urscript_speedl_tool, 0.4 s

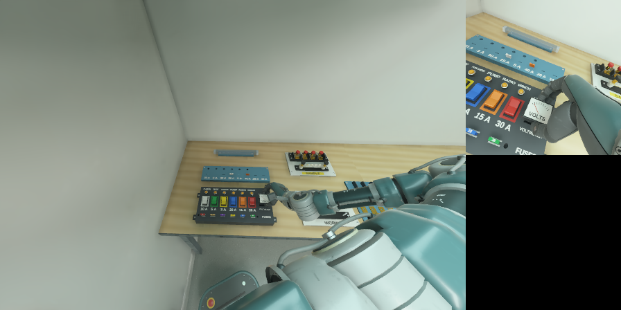R 147 649 308, -36 93 1, 5 1 100, 38, tips 16 20 124, 23 73 126, 6 73 125, -10 43 56, -22 42 51. Base. Camera 732, 0 75 66, 100 0 0

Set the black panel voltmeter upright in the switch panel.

speedl(in_tool([-0.017, -0.005, 0.016, 0.02, 0.00, 0.00]), a=5)
rq_move(193)
set_thumb([0.000, 0.000, 0.000])
set_index([0.000, 0.000, 0.000])
set_middle([0.000, 0.000, 0.000])
set_ring([0.000, 0.000, 0.000])
set_little([0.000, 0.000, 0.000])
set_base([0.000, 0.000, 0.000])
